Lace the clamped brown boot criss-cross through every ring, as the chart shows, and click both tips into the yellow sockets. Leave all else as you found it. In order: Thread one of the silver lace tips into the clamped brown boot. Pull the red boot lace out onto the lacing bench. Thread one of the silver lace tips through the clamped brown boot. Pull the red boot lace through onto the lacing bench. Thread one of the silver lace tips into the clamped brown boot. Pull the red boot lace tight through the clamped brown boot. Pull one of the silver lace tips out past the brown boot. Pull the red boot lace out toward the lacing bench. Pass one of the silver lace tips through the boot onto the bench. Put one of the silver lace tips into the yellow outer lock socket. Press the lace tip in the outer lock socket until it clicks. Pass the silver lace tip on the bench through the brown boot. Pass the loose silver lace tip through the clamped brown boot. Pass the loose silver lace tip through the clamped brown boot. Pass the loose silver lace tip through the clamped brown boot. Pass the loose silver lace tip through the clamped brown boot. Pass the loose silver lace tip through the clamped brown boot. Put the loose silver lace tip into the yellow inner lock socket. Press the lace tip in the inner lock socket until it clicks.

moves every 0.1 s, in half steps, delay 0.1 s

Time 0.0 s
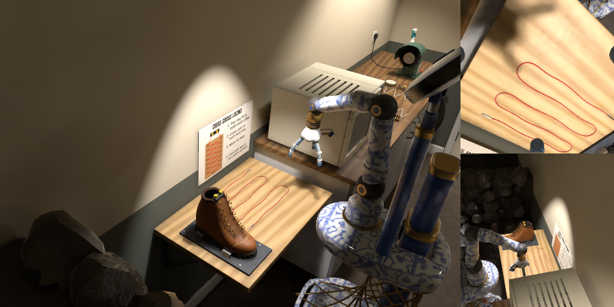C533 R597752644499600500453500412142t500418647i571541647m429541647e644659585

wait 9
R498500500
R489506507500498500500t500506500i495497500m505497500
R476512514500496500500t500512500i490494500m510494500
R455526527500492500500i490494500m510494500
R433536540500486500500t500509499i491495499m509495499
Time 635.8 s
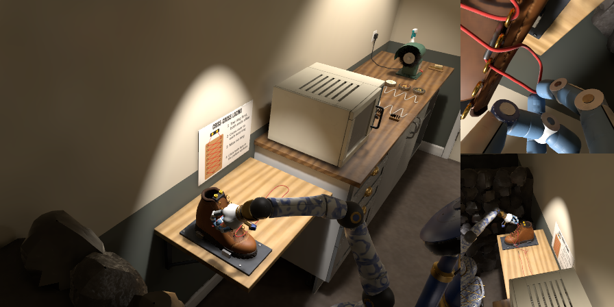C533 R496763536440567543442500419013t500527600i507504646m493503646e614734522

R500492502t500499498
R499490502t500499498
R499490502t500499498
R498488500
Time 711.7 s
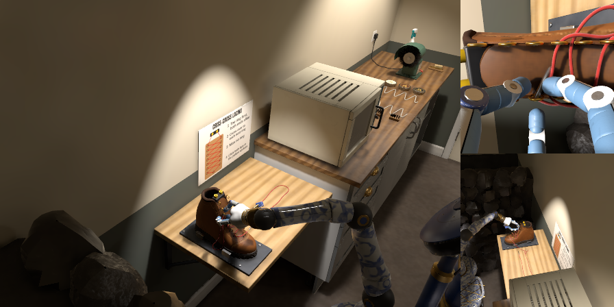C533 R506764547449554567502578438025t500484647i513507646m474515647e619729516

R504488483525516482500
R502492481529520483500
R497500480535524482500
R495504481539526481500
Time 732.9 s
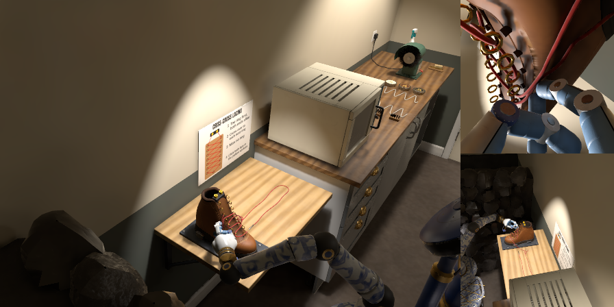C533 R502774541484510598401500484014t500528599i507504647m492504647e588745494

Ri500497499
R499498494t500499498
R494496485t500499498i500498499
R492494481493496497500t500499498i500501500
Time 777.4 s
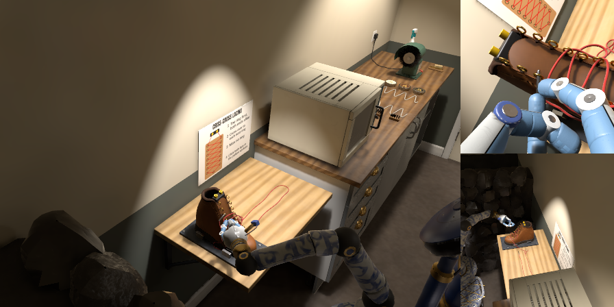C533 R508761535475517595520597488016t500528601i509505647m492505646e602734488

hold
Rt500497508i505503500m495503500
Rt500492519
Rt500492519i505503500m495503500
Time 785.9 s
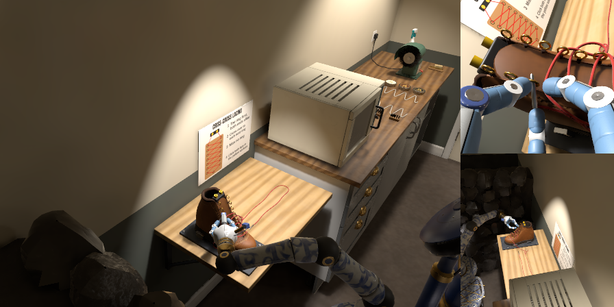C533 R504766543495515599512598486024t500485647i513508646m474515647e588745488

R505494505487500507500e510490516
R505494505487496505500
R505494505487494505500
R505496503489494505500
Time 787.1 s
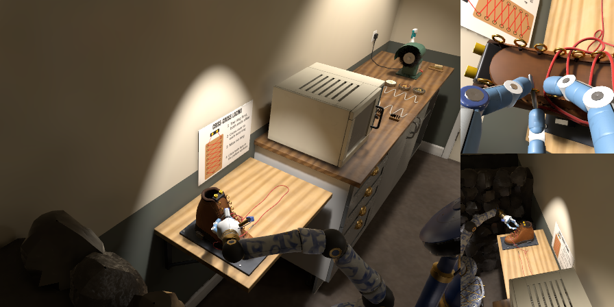C533 R506765544488530595506596471025t500485647i514508647m474515647e594740492

R507494511472468513500
R507496513470464513500
R504498509472464511500
R506498507476468510500
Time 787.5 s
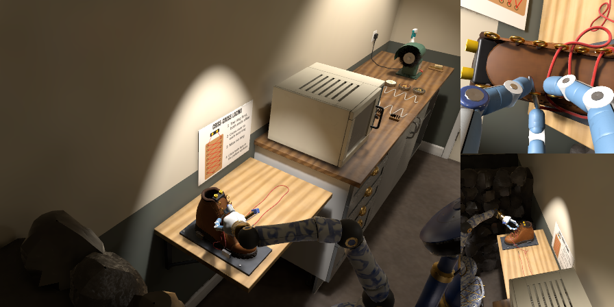C533 R506764546466543583507590456025t500485647i514508647m474515647e608730496

R504500507483478508500
R501500506489486507500
R500500502495492503500
R500500500
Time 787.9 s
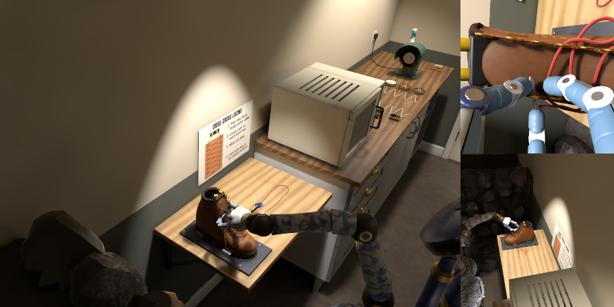C533 R506764547450550570510584447025t500485647i514508647m474515647e618726498

hold
hold
hold
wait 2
R500500502498494499500
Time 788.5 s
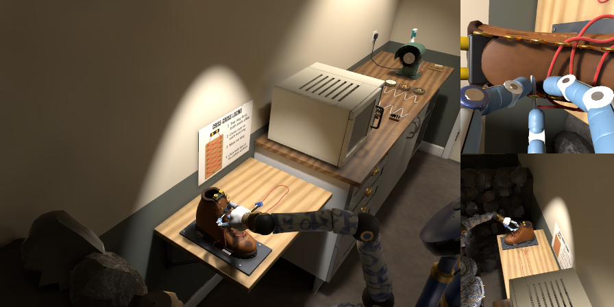C533 R506764547449551569510584446025t500485647i514508647m474515647e619726498

R501498504496490499500
R501498506494488501500
R501500506494486501500
R501500506496486499500
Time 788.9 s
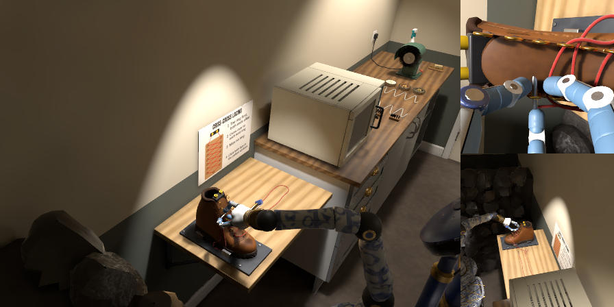C533 R506764547444553564514582444025t500485647i514508647m474515647e621725498

R501498506496486499500
R501498504494486501500
R501498504494488501500
hold
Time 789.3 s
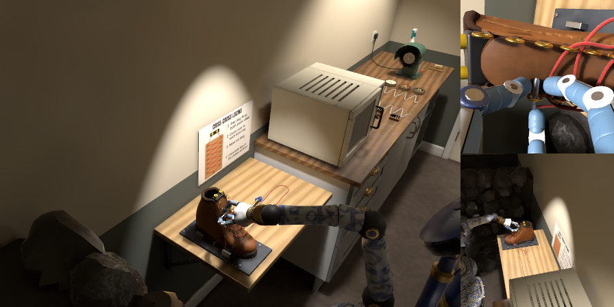C533 R506764548438555556519580443025t500485647i514508647m474515647e624724499

hold
R500498500500498500500
hold
hold
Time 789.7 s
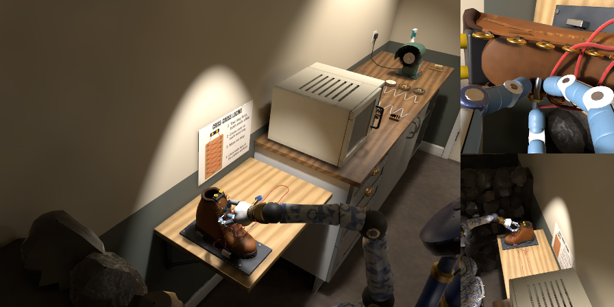C533 R506764548437555554521580443025t500485647i514508647m474515647e625724499

hold
hold
R500502502499498502500
R500502502495496503500
R500502502493496504500
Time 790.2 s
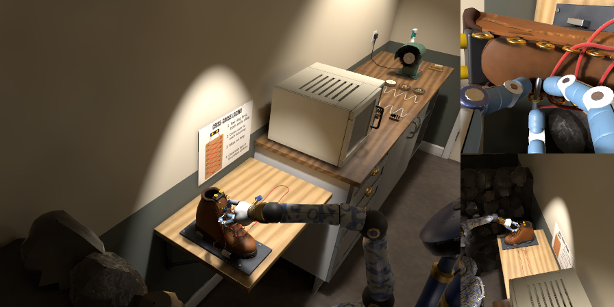C533 R506764548436555553520579443025t500485647i514508647m474515647e625724499

R499500502495496503500
R500500502497498503500
hold
hold
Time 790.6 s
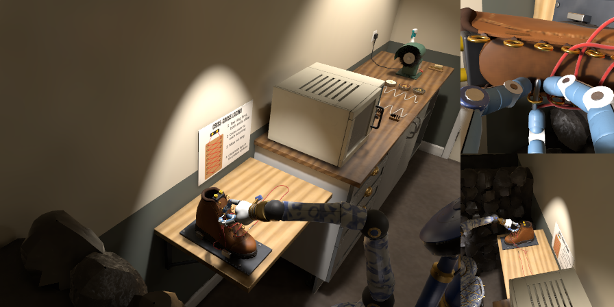C533 R506764548433556550520578440025t500485647i514508647m474515647e626724500

hold
hold
hold
Rt500505500i495497499
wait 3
Rt500503499i497498500
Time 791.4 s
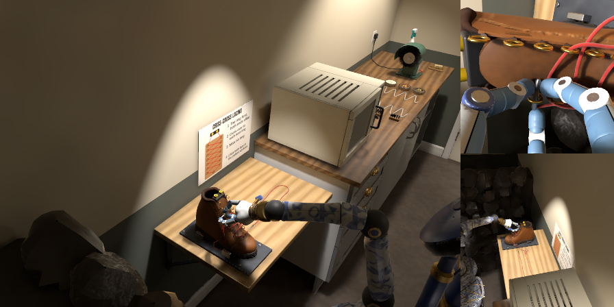C533 R506764548433556550520578440020t500489647i510506647m474515647e626724500

Rt500504499i496497500
Rt500505498i494497499
Rt500505498i494496498
Rt500505498i494495497
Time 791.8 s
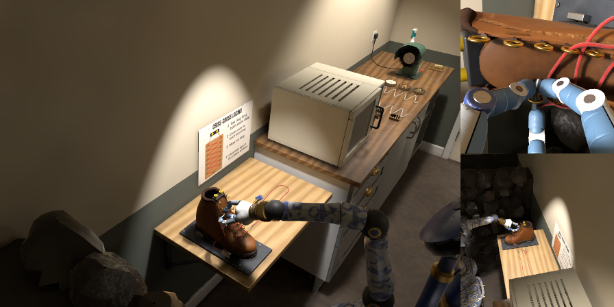C533 R506764548433555550520578440018t500490647i509506648m474515647e626724500

Ri495495496
hold
hold
Rt500500499i501498498m492505500
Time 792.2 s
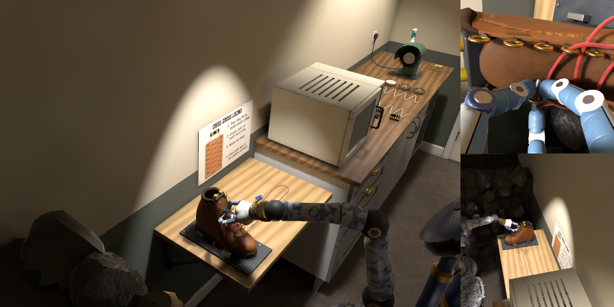C533 R506764548433555550520578440018t500490647i508506647m473515647e626724500

Ri502498498
Rt500499499i502497498m492505500
Rt500501499i501496499
Rt500502499i499496499
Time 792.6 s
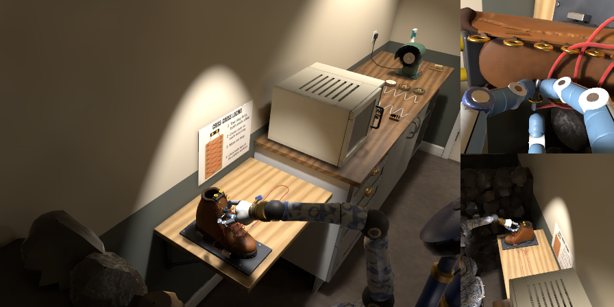C533 R506764548433556550520578440025t500489647i510505646m466519647e626724500

Rt500504499i497497500
hold
hold
hold
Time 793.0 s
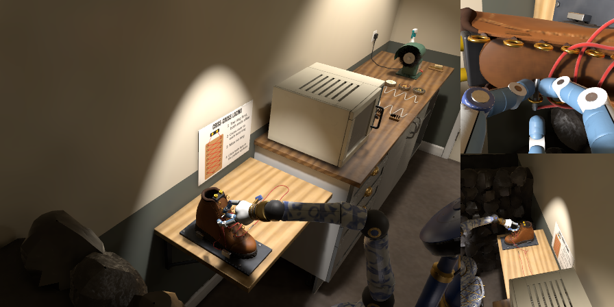C533 R506764548433556550520578440026t500489647i510505647m465520647e626724500

hold
R503500503
R505500505
R506500509
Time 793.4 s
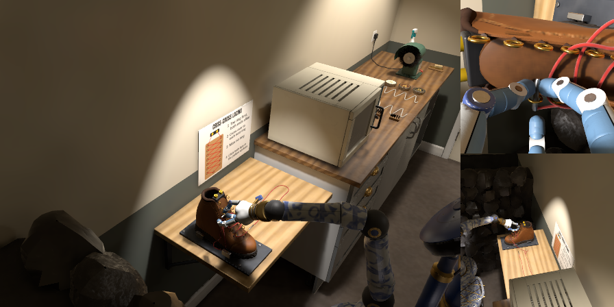C533 R506764548433555550520578440026t500489647i510505647m465520647e627724500

R506500509
R509500510
R510498508
R512496507
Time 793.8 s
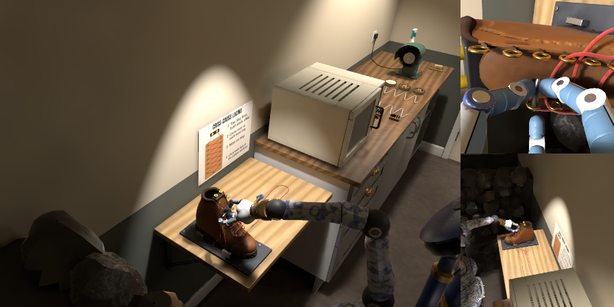C533 R507764550433556550520578440026t500489647i510505647m465520647e627723500

R512494507
R515492503
R516488498
R517486494
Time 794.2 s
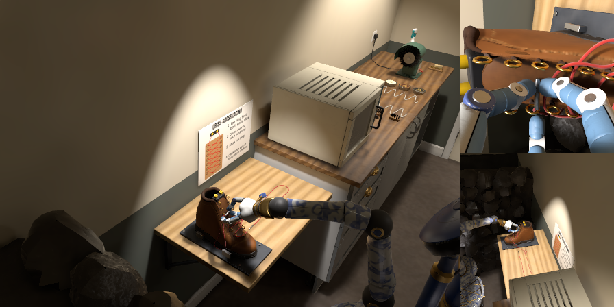C533 R510763552433555550520578440026t500490647i510505647m465520647e630723499

R513488495
R507492496
hold
hold
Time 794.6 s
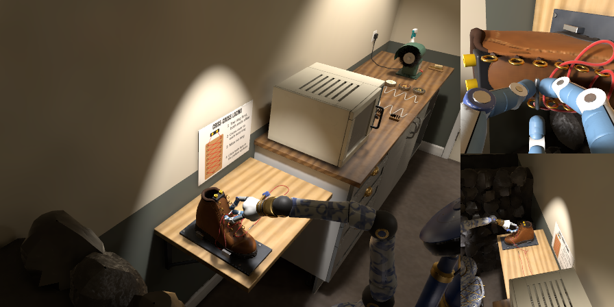C533 R512761551433555550520578440026t500490647i510505647m465520647e632722497

hold
Rt500501500i497500498m508496500
Ri496500498
Ri495500497
Ri495498497
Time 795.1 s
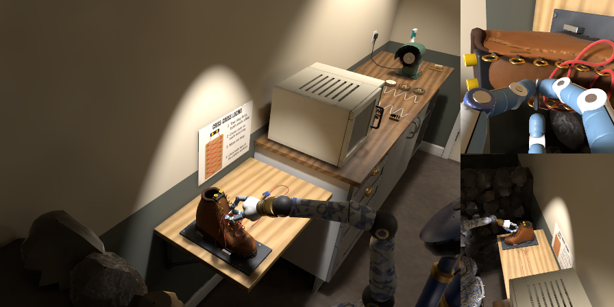C533 R513761551433555550520578440022t500490647i509506647m469518647e632722497

Rt500502499i496496497
Rt500503499i497494498
hold
hold
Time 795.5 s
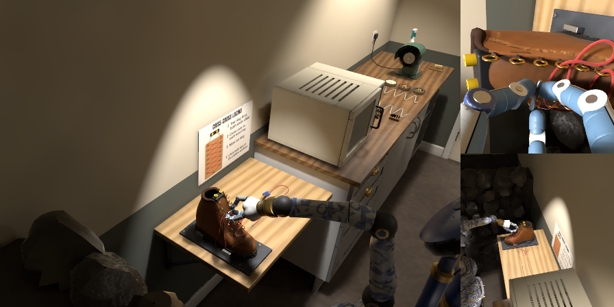C533 R512761551433555550520578440019t500489647i507506646m472516647e632722497

hold
R506496509502502500500
R512492518503506497500
R518490523503508497500
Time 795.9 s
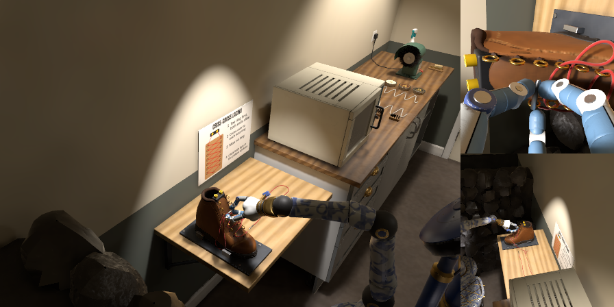C533 R513761551434555550520578440019t500489647i508505646m472516647e632722497

R519490528503508497500
R523490536502502500500
R525492544498496500500
R525494547495494503500
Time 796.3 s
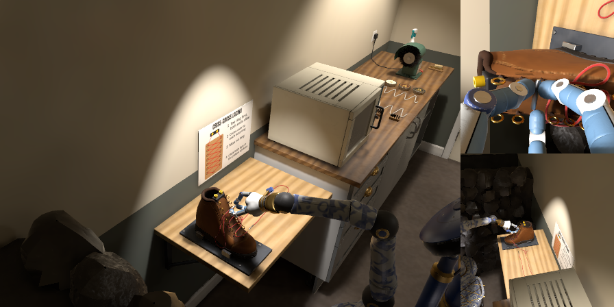C533 R517759557437555554518579441019t500489647i508505646m472516647e633722497

R526496549491492504500
R524500552489492507500
R523502554488494509500
R521508557486496509500
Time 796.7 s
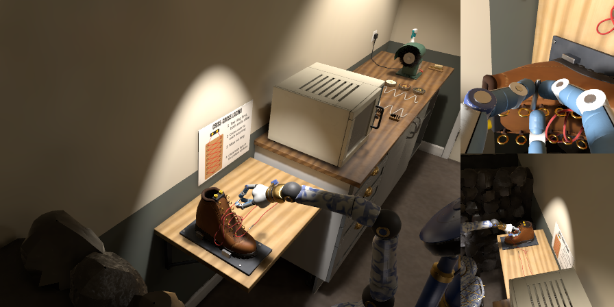C533 R522758567432556548519576438019t500489647i508505646m472516647e635722499

R521512555484500510500
R526518551482504512500
R531520546484508510500
R536520541488514509500
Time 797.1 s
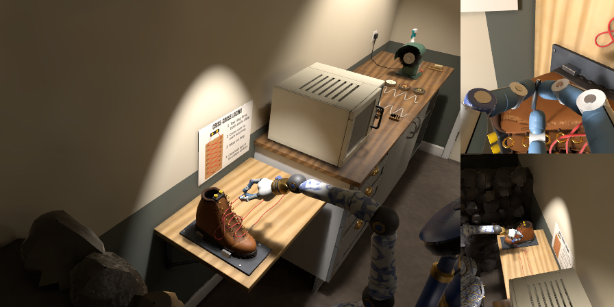C533 R526761578428556541514570430019t500489647i508505646m472516647e635722503

R539524536487518507500
R543524535489520507500
R540524532489518507500
R533518527491516506500
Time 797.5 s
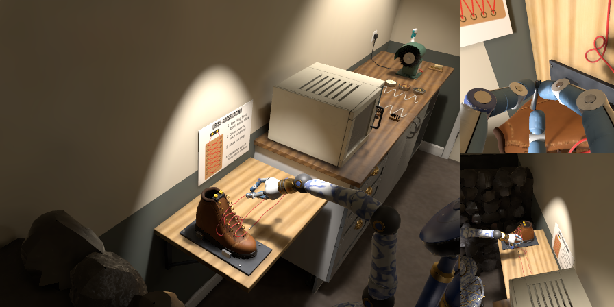C533 R534765587430556545501563423019t500489647i508505646m472516647e637722503

R525514521493512504500
R515508511
hold
hold
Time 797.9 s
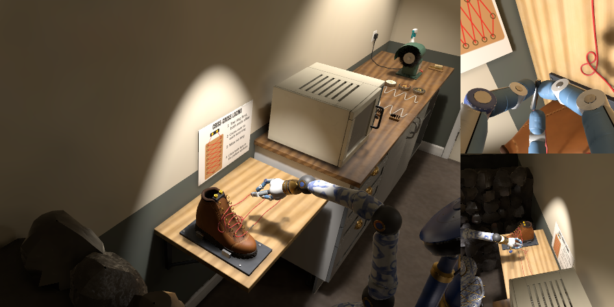C533 R540768591432556548493559420019t500489647i508505646m472516647e638722503

hold
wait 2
R508502506500502500500
R516506515
R523508521499502502500
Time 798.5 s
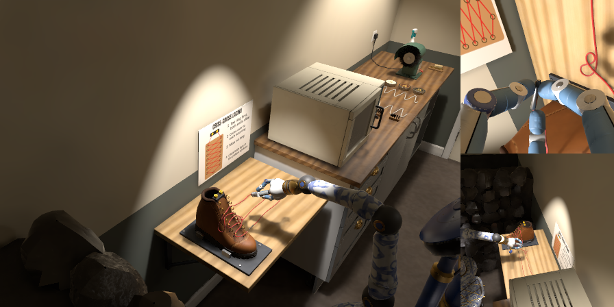C533 R540769592432556548493559420019t500489647i508505646m472516647e638722503

R526512525
R529512526498502500500e520502522
R532514532498502500500e532504532
R542512538499502502500e539506536
